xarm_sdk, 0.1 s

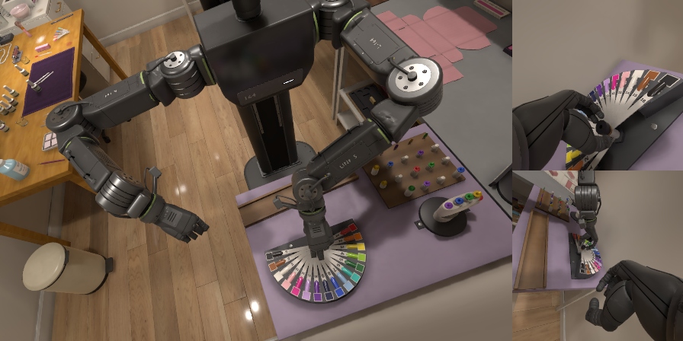R 419 -311 211, 0 0 -100, 65 76 0, 6, tips 15 26 91, 15 53 92, 5 37 62, -8 34 56, -18 33 50. L 529 -50 72, -1 0 -100, -99 13 0, 28, tips 13 -19 104, 20 -59 105, 5 -60 105, -8 -34 55, -18 -33 49. Base. Camera 684 -107 809, -51 -2 -86, 30 93 -20
right.set_servo_cartesian([419.1, -311.3, 211.0, 179.9, 0.0, 139.3])
right.set_gripper_position(61)
right.move_thumb(14.7, 26.3, 90.9)
right.move_index(14.9, 52.7, 91.9)
right.move_middle(5.1, 36.8, 62.4)
right.move_ring(-8.3, 34.0, 55.6)
right.move_little(-17.7, 33.2, 49.6)
left.set_servo_cartesian([528.9, -49.9, 71.9, 179.7, -0.2, -97.3])
left.set_gripper_position(291)
left.move_thumb(12.6, -19.3, 104.2)
left.move_index(20.2, -59.3, 105.3)
left.move_middle(5.5, -59.8, 105.2)
left.move_ring(-8.4, -33.5, 55.3)
left.move_little(-17.7, -33.4, 49.4)
base.move(0.0, 0.0, 0.0)

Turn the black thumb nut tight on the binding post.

right.set_servo_cartesian([419.1, -312.0, 210.6, 179.9, 0.0, 139.3])
right.move_thumb(14.7, 26.4, 90.9)
right.move_index(14.9, 52.5, 91.8)
right.move_middle(5.0, 36.9, 61.9)
right.move_ring(-8.3, 34.0, 55.1)
right.move_little(-17.9, 33.3, 49.3)
left.set_servo_cartesian([528.1, -51.0, 72.1, 180.2, -0.1, -70.8])
left.set_gripper_position(227)
left.move_thumb(12.6, -23.3, 104.2)
left.move_index(20.2, -54.3, 105.3)
left.move_middle(5.5, -54.8, 105.2)
left.move_ring(-8.4, -33.6, 55.9)
left.move_little(-17.9, -32.4, 50.3)
base.move(0.0, -0.1, 0.0)
